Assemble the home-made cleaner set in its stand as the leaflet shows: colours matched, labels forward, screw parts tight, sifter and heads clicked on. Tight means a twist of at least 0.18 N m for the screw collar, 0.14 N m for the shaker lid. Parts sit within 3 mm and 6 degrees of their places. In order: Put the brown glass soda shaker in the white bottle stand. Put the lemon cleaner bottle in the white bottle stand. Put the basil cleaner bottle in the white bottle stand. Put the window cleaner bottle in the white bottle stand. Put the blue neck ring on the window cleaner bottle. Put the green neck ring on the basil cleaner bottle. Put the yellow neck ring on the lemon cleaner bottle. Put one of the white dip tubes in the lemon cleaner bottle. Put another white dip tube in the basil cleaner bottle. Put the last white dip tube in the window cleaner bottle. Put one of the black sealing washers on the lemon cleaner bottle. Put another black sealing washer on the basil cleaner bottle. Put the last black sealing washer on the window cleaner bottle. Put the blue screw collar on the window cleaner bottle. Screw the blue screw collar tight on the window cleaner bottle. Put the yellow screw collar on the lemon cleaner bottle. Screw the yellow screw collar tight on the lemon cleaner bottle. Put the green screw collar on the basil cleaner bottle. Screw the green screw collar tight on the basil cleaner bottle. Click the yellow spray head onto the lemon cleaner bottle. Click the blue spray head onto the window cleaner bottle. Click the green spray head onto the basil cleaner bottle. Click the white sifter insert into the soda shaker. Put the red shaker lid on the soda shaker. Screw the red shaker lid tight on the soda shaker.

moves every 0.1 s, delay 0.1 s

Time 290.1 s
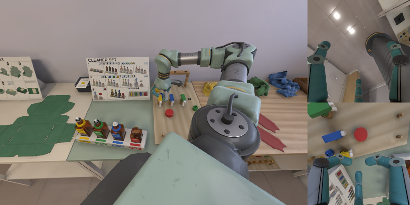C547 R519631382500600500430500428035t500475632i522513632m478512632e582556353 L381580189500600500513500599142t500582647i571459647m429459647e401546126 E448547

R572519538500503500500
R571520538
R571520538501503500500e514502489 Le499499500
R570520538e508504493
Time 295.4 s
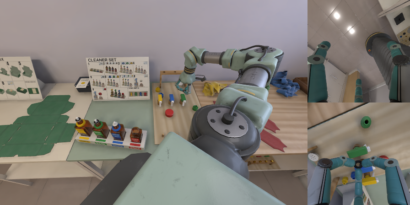C547 R545634394500600500428500431018t500482633i514508632m485508632e592556345 L381580189500600500513500599142t500582647i571459647m429459647e401546126 E448547

R431487450499497500500
R431487450499497500500
R431487450499497501500
R431487450500497501500
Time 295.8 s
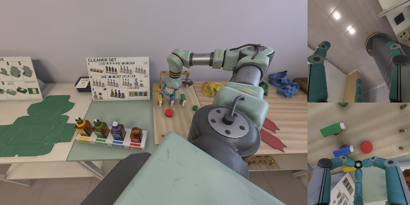C547 R523630378501600500430501428018t500482633i514508632m485508632e584556352 L381580189500600500513500599142t500582647i571459647m429459647e401546126 E448547

R431487450500496501500
R431487450e442500531
R431488451499497500500e434498531
R431487451499497500500e426497528
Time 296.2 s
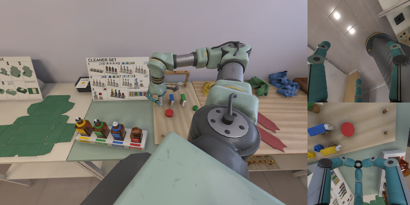C547 R501626362500600500433500426018t500482633i514508632m485508632e568557361 L381580189500600500513500599142t500582647i571459647m429459647e401546126 E448547

R432488451499496500500e421497524
R432487451
R435487453500497501500
R439488455500497501500
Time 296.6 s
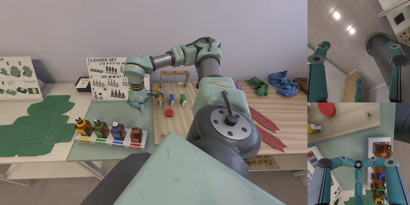C547 R479623347501600500436500424018t500482633i514508632m485508632e542556367 L382580188500600500513500599142t500582647i571459647m429459647e402546126 E448547

R446490460
R454491466500498500500
R464493474
R473494480500498500500
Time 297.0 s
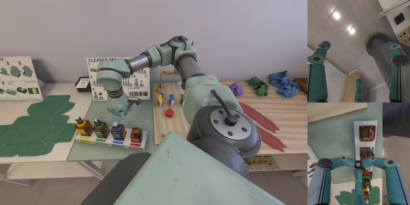C547 R462620334500600500437501422018t500482633i514508632m485508632e522556367 L382580188500600500513500599142t500582647i571459647m429459647e402546126 E448547

R482496487499499501500
hold
R497498497
Ri496498498
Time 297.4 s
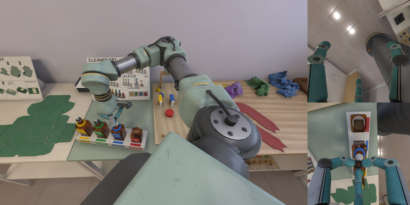C547 R456619330500600500438500421018t500482633i514508632m485508632e516556367 L382580188500600500513500599142t500582647i571459647m429459647e402546126 E448547

hold
hold
hold
Rt500503498i497499498m504498498
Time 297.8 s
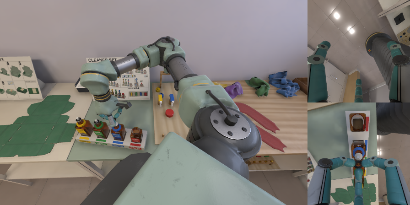C547 R455619330500600499438500421018t500482632i514508633m485508632e516556366 L382580188500600500513500599142t500582647i571459647m429459647e402546126 E448547

R502499501
R503500501
Ri497498499
hold
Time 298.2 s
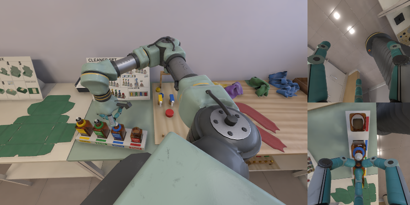C547 R456619330500600500438500421018t500482632i514509633m485508633e516556367 L382580188500600500513500599142t500582647i571459647m429459647e402546126 E448547

hold
hold
R502500500
R502502500
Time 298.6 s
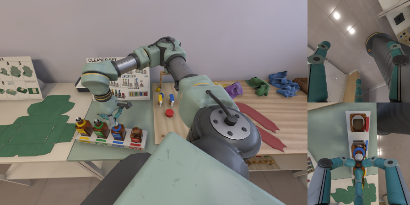C547 R456619330500600500438500421018t500482632i514509633m485508633e516556367 L382580188500600500513500599142t500582647i571459647m429459647e402546126 E448547

R502504500
R502505500
R502506500501500500500
R502507499
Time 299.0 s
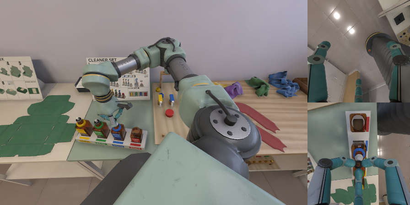C547 R456620330500600500438500421018t500482632i514509633m485508633e516557367 L382580188500600500513500599142t500582647i571459647m429459647e402546126 E448547

R502507499
R502507499
R502507500
R502507500
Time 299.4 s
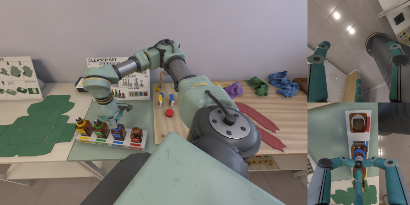C547 R456623330500600500438500421018t500482632i514509633m485508633e516558367 L382580188500600500513500599142t500582647i571459647m429459647e402546126 E448547

R502507500
R502507500
R501507500
R501506500
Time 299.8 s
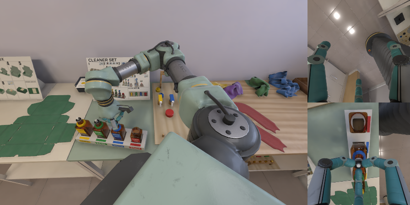C547 R456625330500600500438500421018t500482632i514509633m485508633e516560366 L382580188500600500513500599142t500582647i571459647m429459647e402546126 E448547

R501506500t500502499
R501505500
hold
R501499500
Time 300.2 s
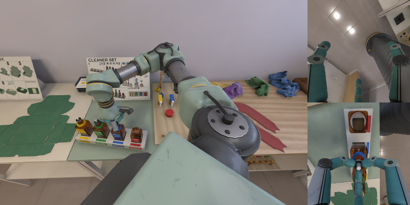C547 R456627330500600500438500421018t500482632i514508633m485508633e516561366 L382580188500600500513500599142t500582647i571459647m429459647e402546126 E448547

Ri497498498m505498497
hold
hold
hold
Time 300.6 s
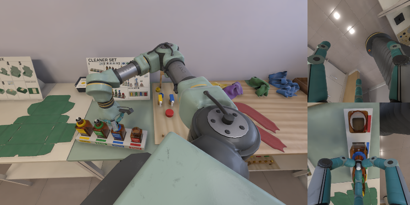C547 R456627330500600500438500421018t500482632i514508633m485508632e516561366 L382580188500600500513500599142t500582647i571459647m429459647e402546126 E448547

hold
R502499500t500502499i498498499m504499498
Rt500501500i499499500m501500500
Rt500499500i501500500m499500500
Rt500498500i502501500m498501500
Rt500496500i503502500m496502500
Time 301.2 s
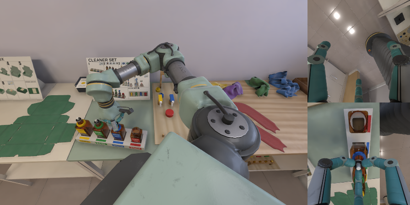C547 R456627330500600500438500421019t500482633i514508633m485508633e516561366 L382580188500600500513500599142t500582647i571459647m429459647e402546126 E448547

Rt500493500i507504500m493504500
hold
Ri505503500
Rt500499500
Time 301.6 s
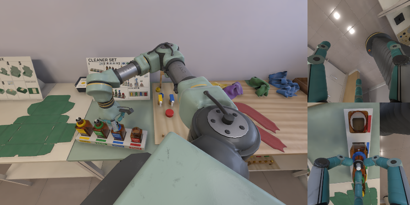C547 R456627330500600500438500421033t500475633i520512633m479512633e516561366 L382580188500600500513500599142t500582647i571459647m429459647e402546126 E448547

hold
R502496500
R503485503500497500500
R507475508500492500500
